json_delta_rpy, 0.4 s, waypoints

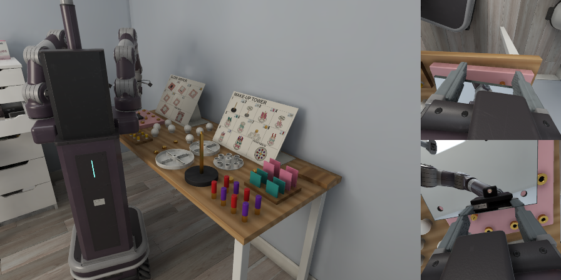R 435 -260 120, -2 9 -100, 99 17 -1, 81. L 397 -35 118, 1 -7 -100, 99 17 0, 81. Base. Camera -1315 -117 600, 86 -33 -40, -35 -94 1

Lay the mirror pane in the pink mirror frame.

{"right": {"position": {"x": 36.0, "y": -47.0, "z": -15.5}, "rotation": {"roll": 0.7, "pitch": -0.1, "yaw": 5.3}, "grip": 0.85}, "left": {"position": {"x": 0.1, "y": -67.2, "z": -14.1}, "rotation": {"roll": -1.8, "pitch": 0.3, "yaw": 6.0}, "grip": 0.85}}
